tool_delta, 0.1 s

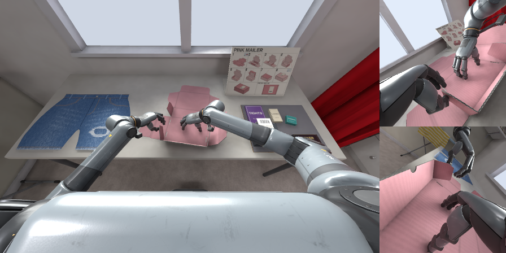R 12 653 391, -2 100 3, -98 -2 20, 90, tips 18 -7 124, 28 96 125, 6 102 124, -17 100 121. L -165 591 368, 32 95 5, -48 21 -85, 24, tips 18 -34 121, 26 -71 124, 6 -78 124, -16 -81 121. Base. Camera 670, 0 85 53, 100 0 0

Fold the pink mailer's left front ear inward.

R501496516501501500485t499508502i500498501m500499501r500500500 L515489509491501494512t499514503i500498501m500501501r500504500 B500500500
